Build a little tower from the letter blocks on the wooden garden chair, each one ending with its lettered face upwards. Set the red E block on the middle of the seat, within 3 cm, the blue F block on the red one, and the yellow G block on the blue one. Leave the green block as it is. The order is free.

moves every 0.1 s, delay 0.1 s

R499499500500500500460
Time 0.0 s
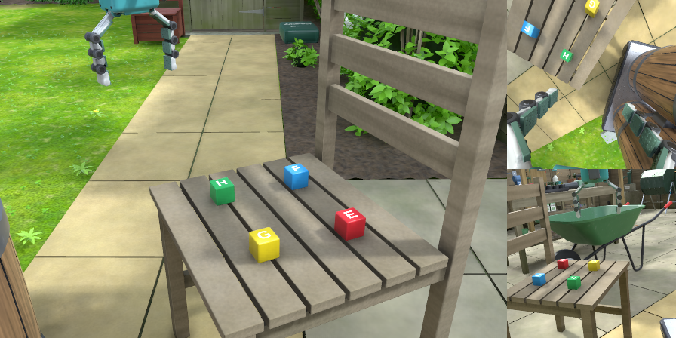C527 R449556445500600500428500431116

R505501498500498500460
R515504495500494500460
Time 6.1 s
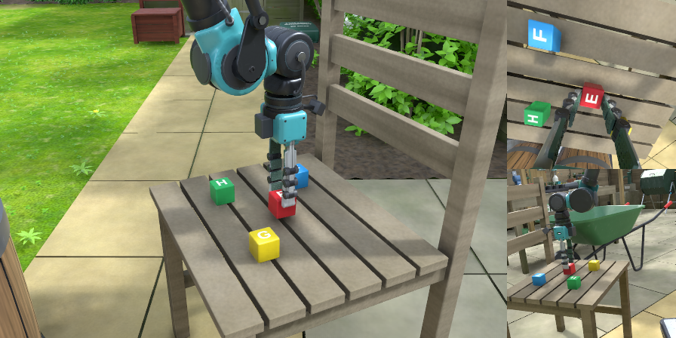C527 R510608437500600500540500408032

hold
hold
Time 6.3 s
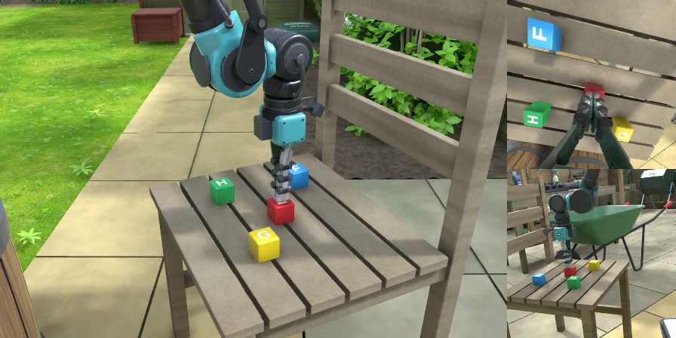C527 R510609438500600500540500408000

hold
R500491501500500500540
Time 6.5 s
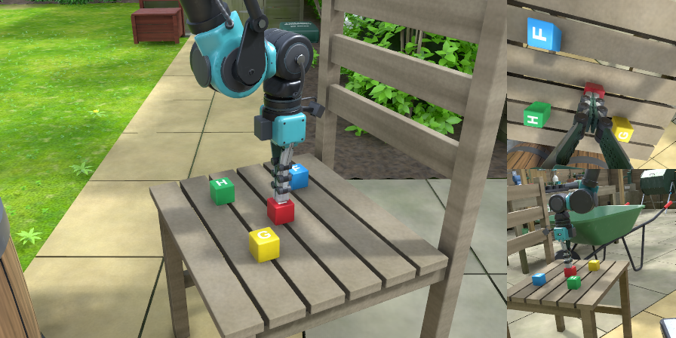C527 R510609438500600500540500408000

R501483506500500500540
R505479519500500500540
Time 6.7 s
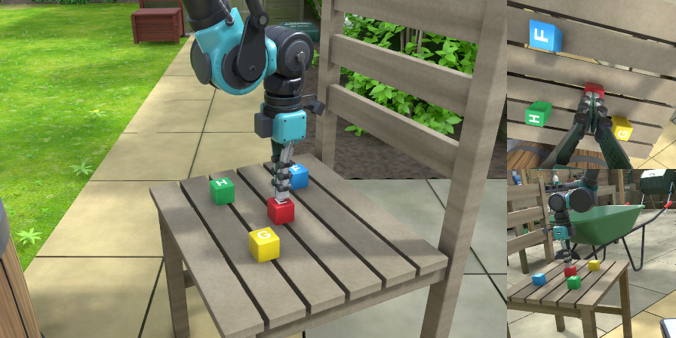C527 R510607438499600500540500408000

R510481532500500500540
R513485542500500499540
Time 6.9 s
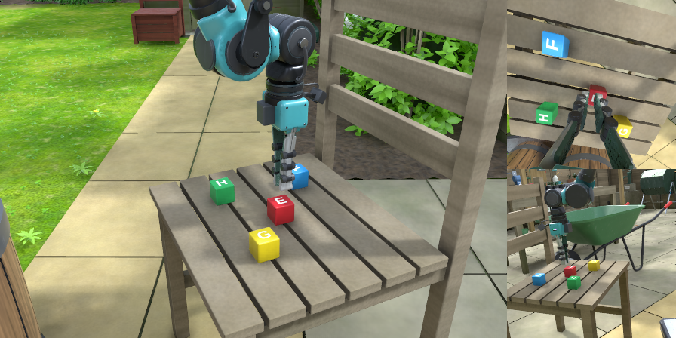C527 R512603443499600500540500408018

R515490545500500499540
R514495544501500499534
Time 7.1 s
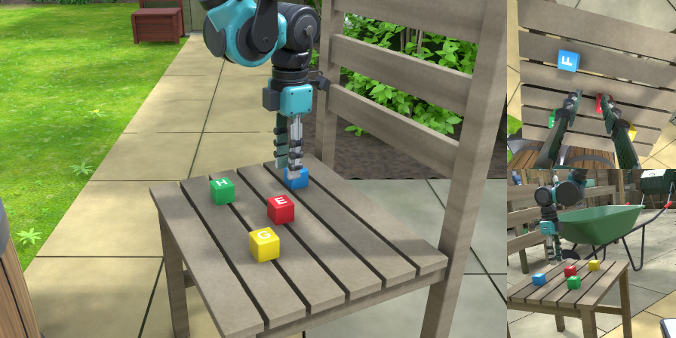C527 R514600453500600499540499408046

R512498539
R509501530
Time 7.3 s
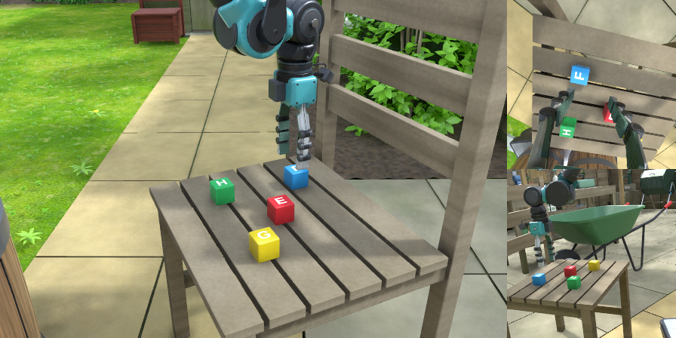C527 R517600462500600499540500408072

R506503520
R503503511
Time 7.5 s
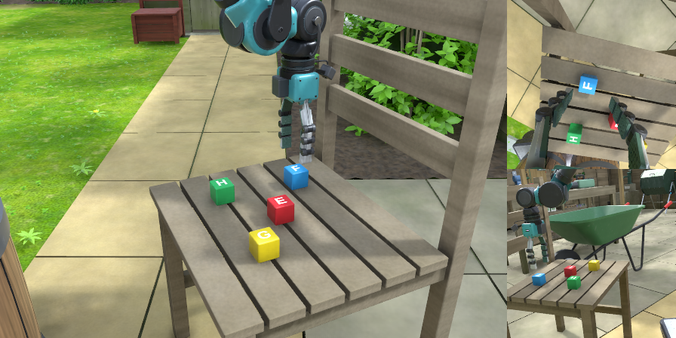C527 R519600467500600500540500408072

R501502504
hold
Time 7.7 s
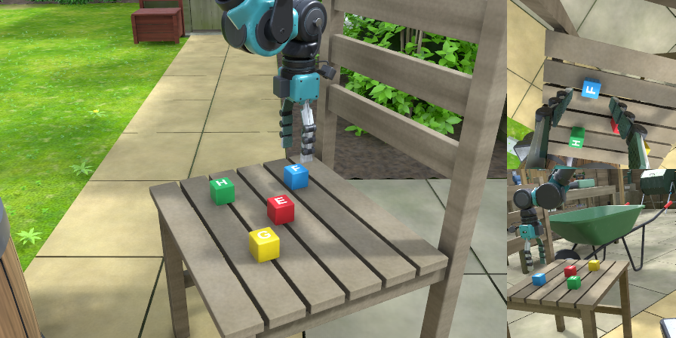C527 R520601469500600500540500408072

R500499500
R499499500
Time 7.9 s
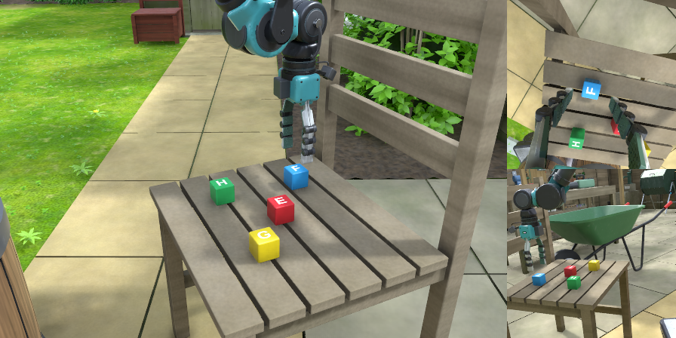C527 R520601470500600500540500408072

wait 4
R500498499
hold
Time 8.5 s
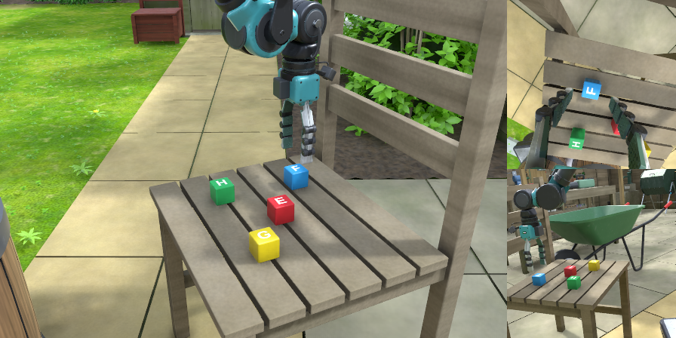C527 R520602470500600500540500408072

hold
hold
R499506500
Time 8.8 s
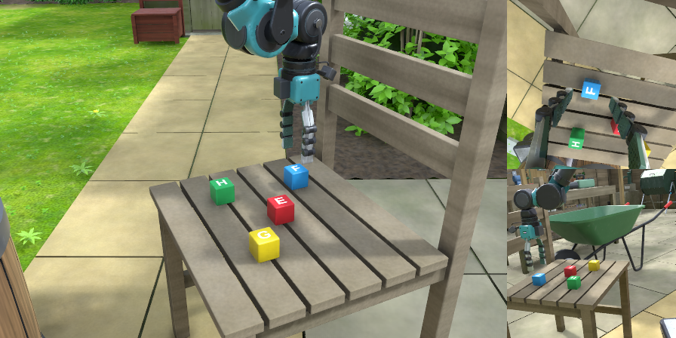C527 R520602469500600500540500408072

R499513500
R499520500
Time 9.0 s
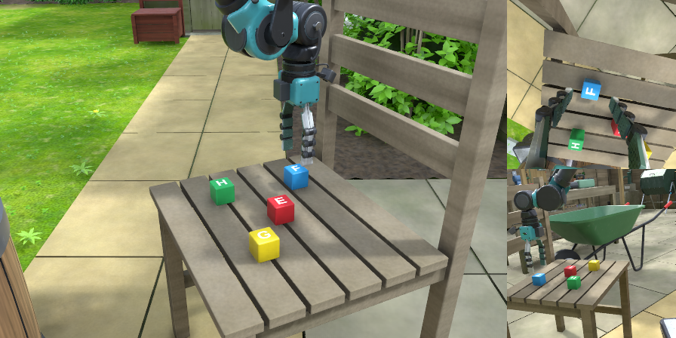C527 R520604469500600500540500408072

R500523501
R500521501
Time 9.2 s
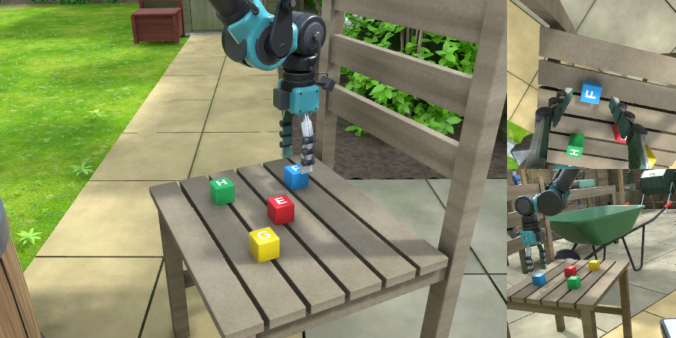C527 R520608469500600500540500408072

R499516500500500500460
R499509499500500500460
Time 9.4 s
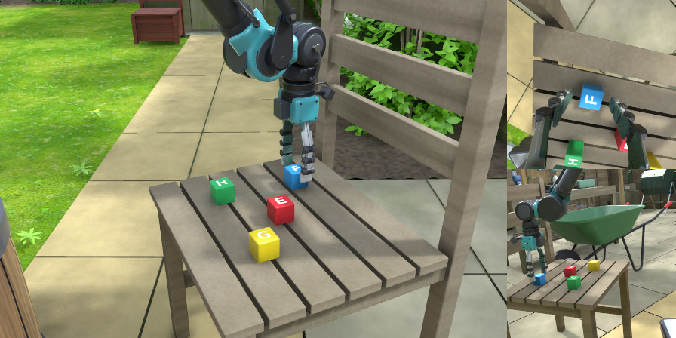C527 R520613470500600500540500408072

R500504500500500500460
R500501500
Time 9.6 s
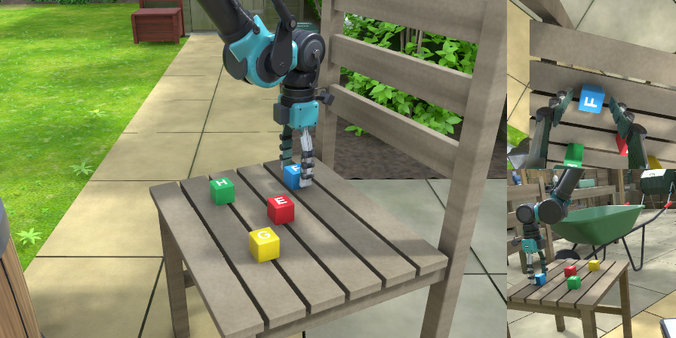C527 R520615470500600500540500408068

R499499500500500500460
R499498500500500500460
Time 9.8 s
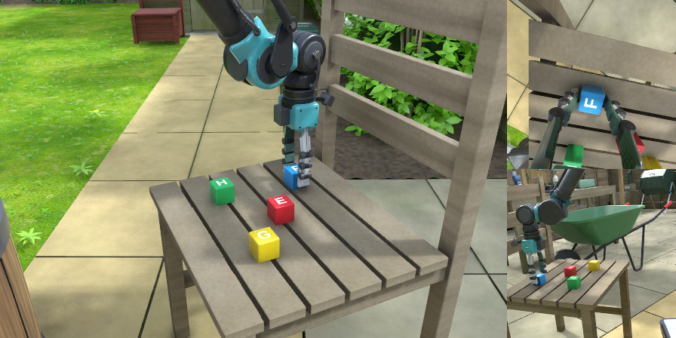C527 R520615470500600500540500408044

R499498500500500500461
hold
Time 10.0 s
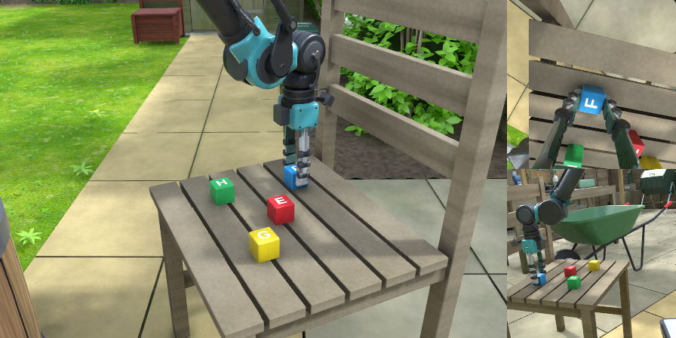C527 R520615470500600500540500408039

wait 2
R500491499
R500482498
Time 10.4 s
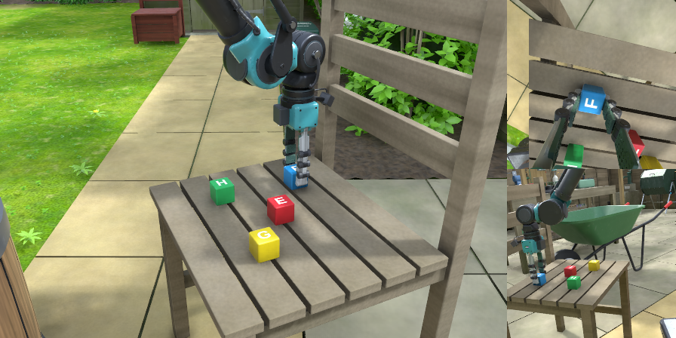C527 R520615470500600500540500408039

R498470494
R495463488
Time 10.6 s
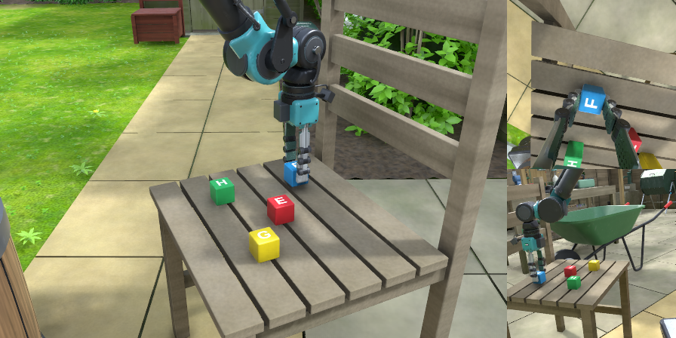C527 R520612469500600500540500408039

R491465476
R488473464
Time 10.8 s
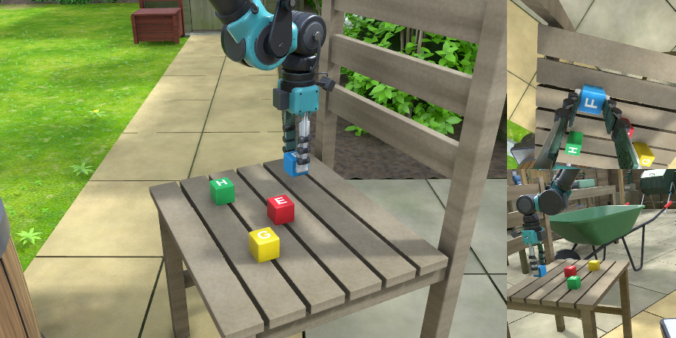C527 R519604467500600500540500408039

R486482457500501500500
R485490455
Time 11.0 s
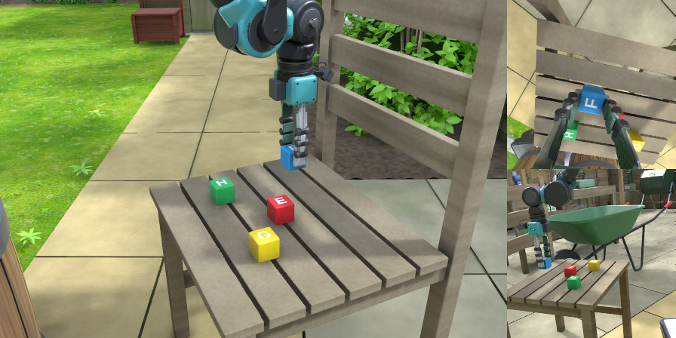C527 R517599460500600501540500408039

R486496458
R488500463
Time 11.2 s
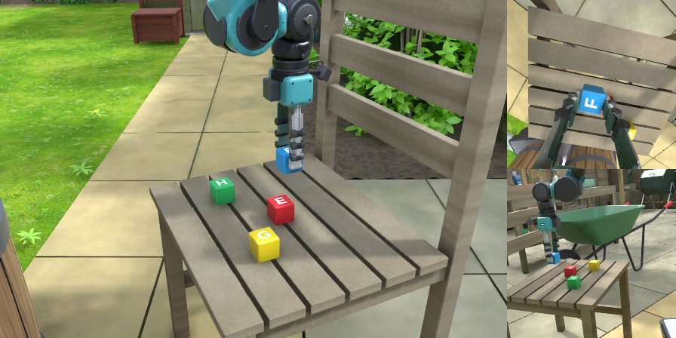C527 R514597450501600501539501408039

R490503473
R493505481499501500500
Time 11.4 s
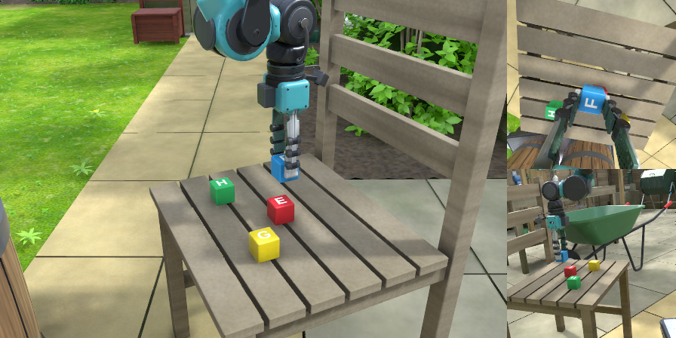C527 R511597442500600501539501408039

R496504490
R499503496
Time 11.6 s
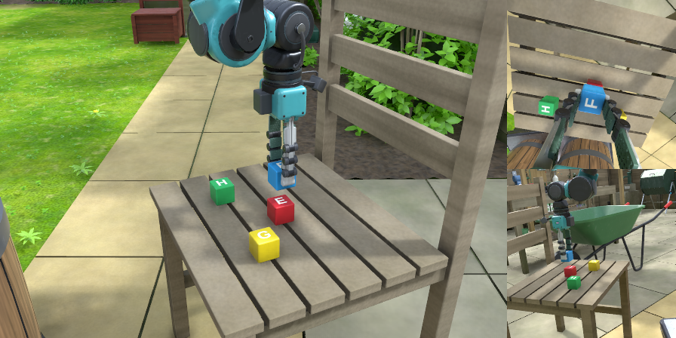C527 R510598438500600500539500408039

hold
hold
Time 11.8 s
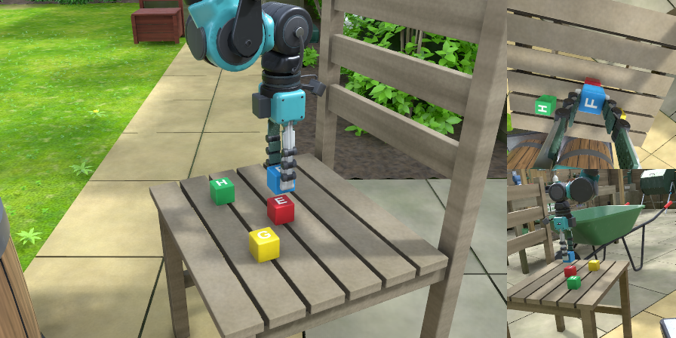C527 R510599437500600500539500408039

hold
R499504500
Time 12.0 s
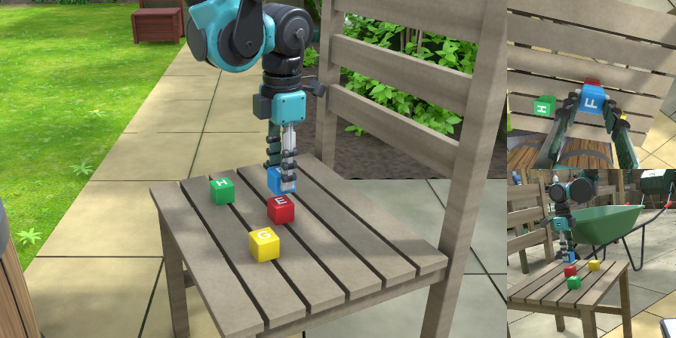C527 R510599436500600500538500408039

R499510500
R499512501500500501500
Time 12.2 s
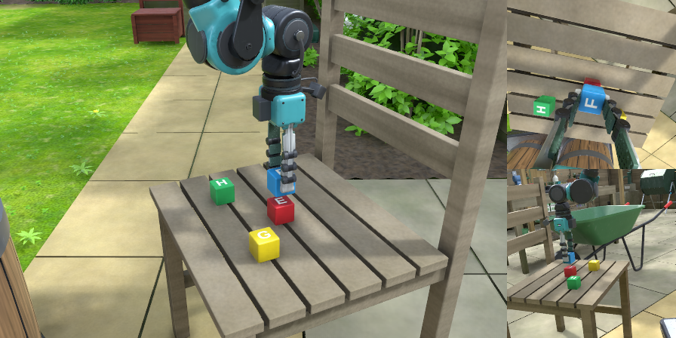C527 R510601436500600500539500408039

R499511501
R500507500
